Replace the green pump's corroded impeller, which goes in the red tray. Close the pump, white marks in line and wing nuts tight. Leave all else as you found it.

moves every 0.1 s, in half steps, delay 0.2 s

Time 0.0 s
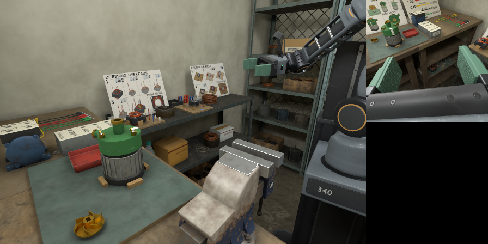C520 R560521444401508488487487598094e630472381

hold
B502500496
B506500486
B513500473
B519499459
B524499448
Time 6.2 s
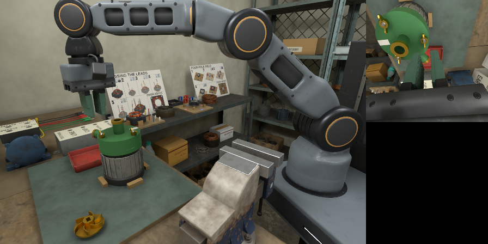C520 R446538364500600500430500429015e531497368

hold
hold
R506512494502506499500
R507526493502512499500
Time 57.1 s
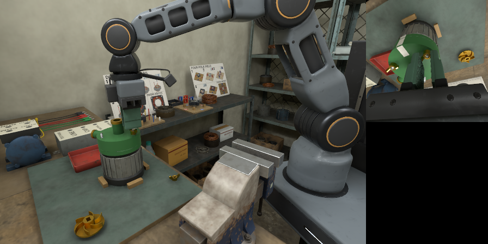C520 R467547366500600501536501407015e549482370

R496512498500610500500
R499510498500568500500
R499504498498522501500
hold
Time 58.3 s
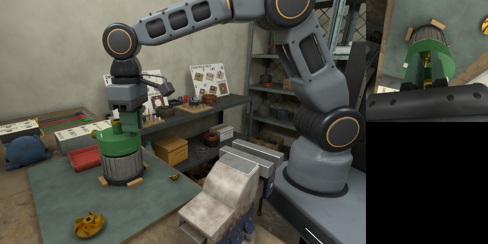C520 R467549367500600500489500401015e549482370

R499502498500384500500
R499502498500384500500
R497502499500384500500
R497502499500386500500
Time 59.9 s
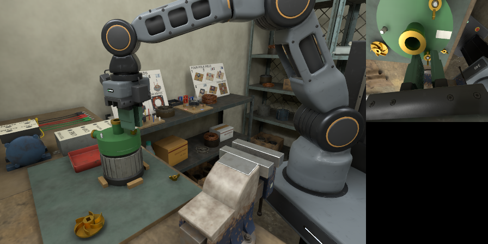C520 R467547366500600500562500579015e550482370

R497502499499618498500
R497504499500618500500
R499504498500614500500
R499502498499616498500
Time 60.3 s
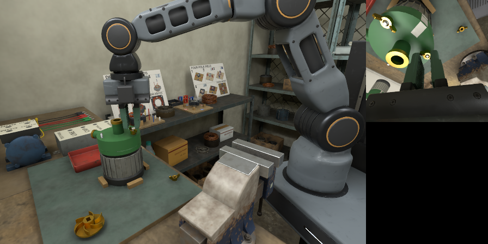C520 R467547367500600500600500490015e550482370

R497502499499616498500
R497502499499616498500
R499502498502616499500
R499502498502616499500
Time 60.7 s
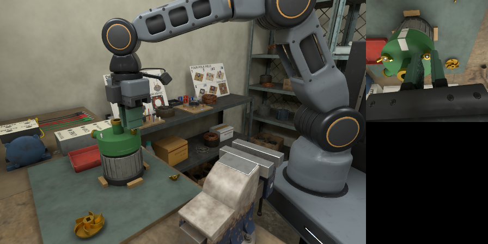C520 R467547367500600500565500424015e550482370

R498504497500616500500
R496508498500614500500
R497512499500598500500
R497512499500518500500
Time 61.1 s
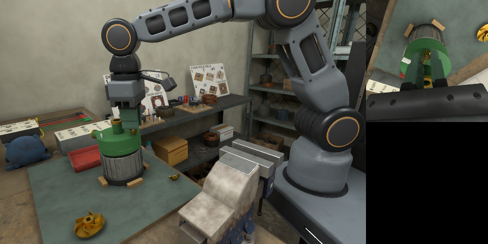C520 R467547366500600501482501402015e550482370

R499508498500432500500
R499506498500392500500
R498504497500384500500
R496502498500384500500
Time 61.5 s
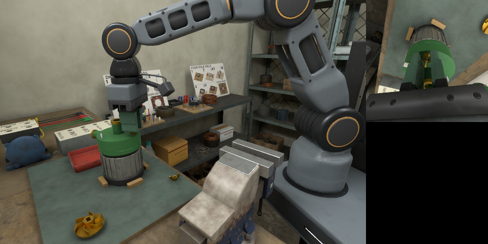C520 R467549367500600501488501401015e549482370

R496502498500384500500
R497502499500384500500
R497502499500384500500
R497502499500384500500
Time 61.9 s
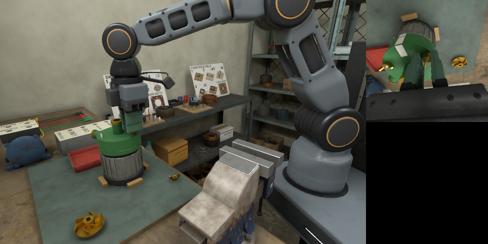C520 R467549366500600500569500428015e549482370

R497502499501382502500
R497502499501384502500
R496502498500384500500
R496502498500384500500
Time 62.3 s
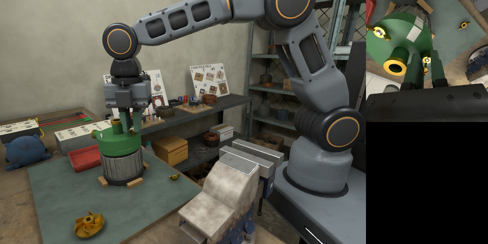C520 R467549366500600500598500519015e549482370

R496502498501384502500
R499502498501384502500
R498502497500392500500
R496502498500434500500
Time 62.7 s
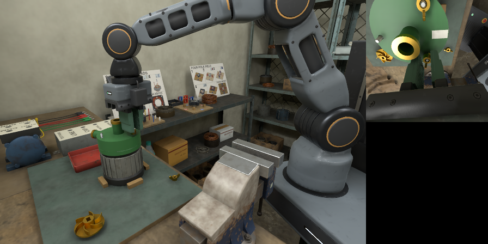C520 R467549367500600500556500583015e549482370

R496502498500478500500
hold
hold
R499494498500550500500
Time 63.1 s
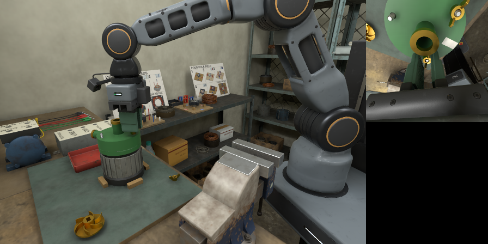C520 R467549367500600500519500598015e549482370

R499486498500598500500
R499490498500614500500
R499498498500616500500
R499502498499616498500
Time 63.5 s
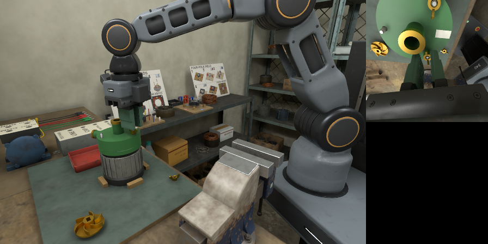C520 R467547366500600500562500579015e550482370

R499502498499616498500
R497502499500616500500
R496502498502614499500
R498502497499616498500
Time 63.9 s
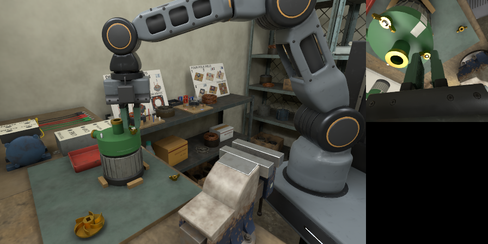C520 R467547366500600500600500491015e550482370

R499504498499616498500
R498502501500616500500
R497502499500616500500
R498502497500616500500
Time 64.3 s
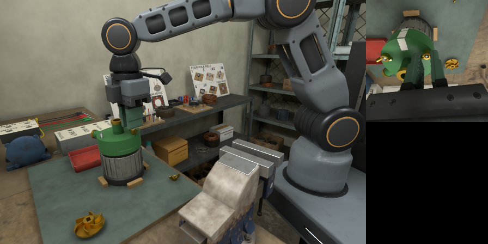C520 R467547366500600500565500424015e550482370

R498504497499616498500
R499508498499616498500
R497512499500600500500
R497512499500516500500
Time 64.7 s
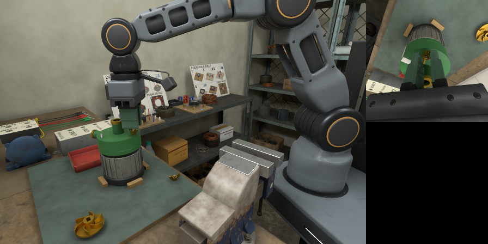C520 R467547366500600500471500404015e550482370

R499508498500430500500
R497506499500392500500
R497502499500382500500
R496502498500384500500
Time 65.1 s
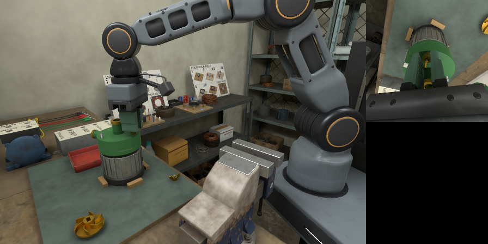C520 R467549367500600500499500400015e549482370

R496502498501384502500
R498502497501384502500
R499502498500384500500
R499502498500384500500
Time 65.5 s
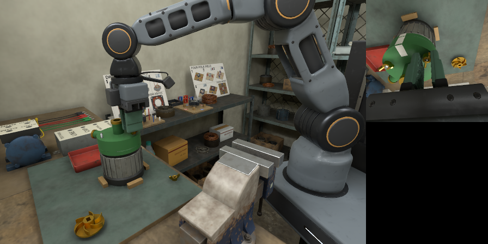C520 R467549366500600500570500428015e549482370

R497502499501384502500
R497502499501384502500
R497502499502384499500
R496502498502384499500
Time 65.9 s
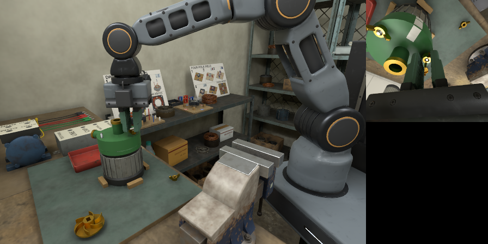C520 R467549366500600500600500508015e549482370

R496502498500384500500
R498502497498384501500
R498502497500392500500
R496502498500434500500
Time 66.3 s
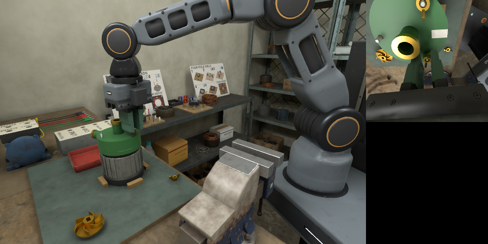C520 R467549366500600500556499583015e549482370

R496502498500476500500
hold
hold
hold
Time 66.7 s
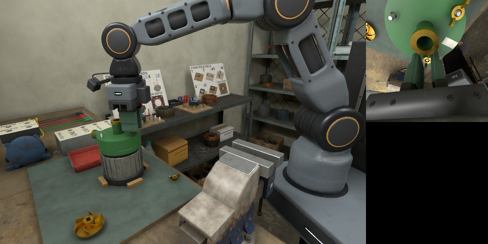C520 R467549367501600500518499598015e549482370

R499502498
R499498498500528500500
R499490498500574500500
R499488498500604500500
R499494498500614500500
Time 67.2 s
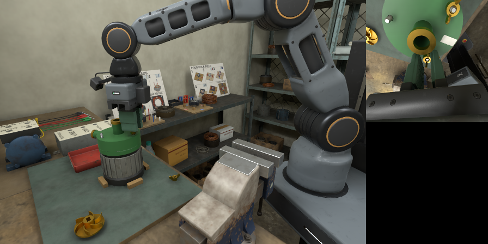C520 R467548366500600500534500594015e549482370

R499500498500616500500
R498502497500616500500
R496502498499616498500
R497502499499616498500
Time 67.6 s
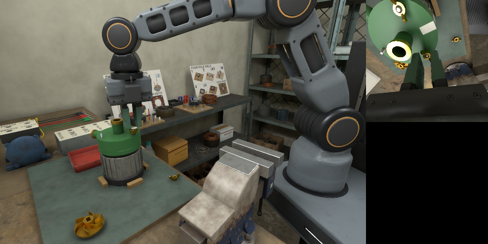C520 R467546366500600501594500535015e550481370

R497504499500616500500
R499502498500616500500
R499502498499616498500
R499502498499616498500
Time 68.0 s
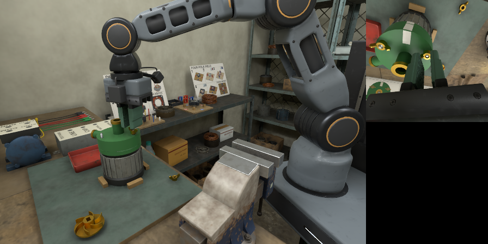C520 R467547366500600501586501449015e550482370

R497502499500616500500
R499502498502616499500
R499504498499616498500
R496510498500616500500
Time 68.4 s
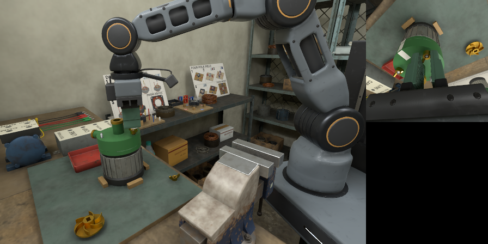C520 R467546366500600501504501400015e550482370

R497514499500564500495
R499512498500470500500
R499506498500406500495
R496504498500386500500
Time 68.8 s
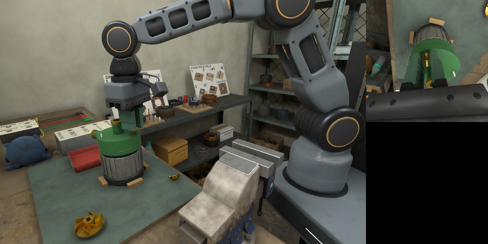C520 R467548366500600501459501409015e549482370

R496502498500382500497
R496502498500382500500
R496502498500384500497
R496502498501384502500
